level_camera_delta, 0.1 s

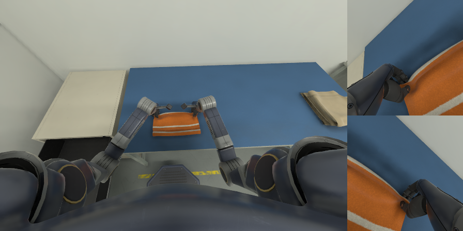R 135 668 388, 1 98 -18, -4 18 98, 4, tips 18 43 121, 22 62 126, 4 61 125, -13 56 122, -27 57 109. L -110 667 374, 1 98 -19, 5 -19 -98, 4, tips 18 -43 121, 23 -61 125, 5 -62 125, -13 -56 122, -28 -57 110. Base. Head -3 60. Camera 904, 0 87 49, 100 0 0

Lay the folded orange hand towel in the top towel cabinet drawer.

R500483497503500500496t502528485i498479492m500489495r500500500l500499500 L500482497504500501496t502474486i497520491m500511495r500502500l500500500 B500500500
